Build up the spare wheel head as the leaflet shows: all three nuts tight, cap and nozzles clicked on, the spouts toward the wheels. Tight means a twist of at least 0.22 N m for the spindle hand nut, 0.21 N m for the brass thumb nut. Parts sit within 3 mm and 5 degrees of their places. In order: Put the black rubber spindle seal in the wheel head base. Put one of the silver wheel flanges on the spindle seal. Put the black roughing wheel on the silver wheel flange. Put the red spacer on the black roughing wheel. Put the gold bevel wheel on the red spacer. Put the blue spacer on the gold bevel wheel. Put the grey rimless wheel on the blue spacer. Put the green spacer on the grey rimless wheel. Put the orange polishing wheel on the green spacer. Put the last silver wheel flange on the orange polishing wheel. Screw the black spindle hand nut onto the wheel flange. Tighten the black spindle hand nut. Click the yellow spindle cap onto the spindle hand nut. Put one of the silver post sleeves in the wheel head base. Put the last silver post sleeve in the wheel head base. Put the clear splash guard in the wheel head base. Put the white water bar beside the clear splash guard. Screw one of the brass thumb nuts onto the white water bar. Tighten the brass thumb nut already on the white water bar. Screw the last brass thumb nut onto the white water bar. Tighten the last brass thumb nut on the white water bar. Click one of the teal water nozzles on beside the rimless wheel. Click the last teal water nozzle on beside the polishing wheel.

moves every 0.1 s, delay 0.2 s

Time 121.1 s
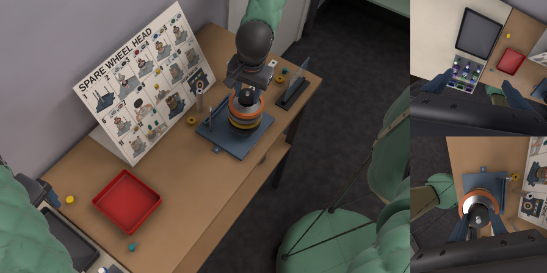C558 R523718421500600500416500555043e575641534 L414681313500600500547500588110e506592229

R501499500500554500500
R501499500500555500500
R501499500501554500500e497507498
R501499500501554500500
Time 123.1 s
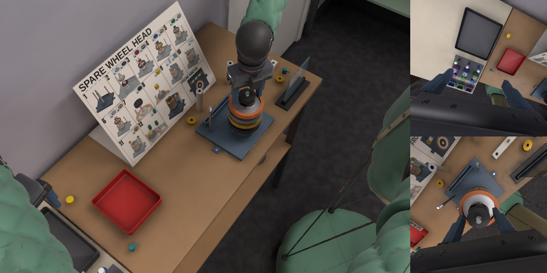C558 R524718421500600500588500547061e576648534 L414682313500600500547500588110e506593229

R501498501500446500500
R501498500500446501500
R502499500500447500500e497495499
R501498500500448500500
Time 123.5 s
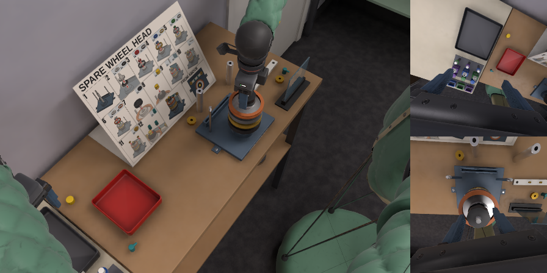C558 R524718421501600500527499596061e576645534 L414681313500600500547500588110e506592230

R501498500500447500500e497496498
R502499500500446500500
R502499500499447500500e497495497
R501499500499446500500
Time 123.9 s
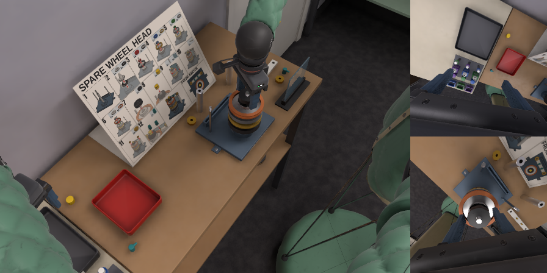C558 R523718421500600501449499586061e575643534 L414681313500600500547500588110e506592229

R501498501500447500500
R502499501500447500500e498496499
R502499500500446500500
R501499500500447500500
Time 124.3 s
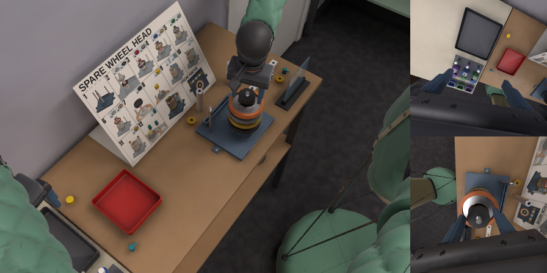C558 R523718421500600500403500523061e575640534 L415681313500600500547500588110e506592230

R501498500500447500500e497496498
R502498500499447500500
R502499500499447500500e498497498
R502499501500447500500
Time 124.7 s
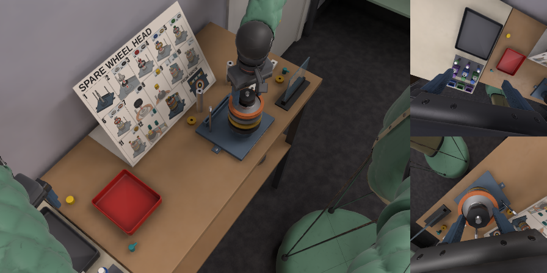C558 R523718421500600500416500445061e575638533 L414682313500600500547500588110e506592229

R501498500500447500500
R501498500500447500500e496497497
R501499500500447501500
R502499500500447501500e497495498
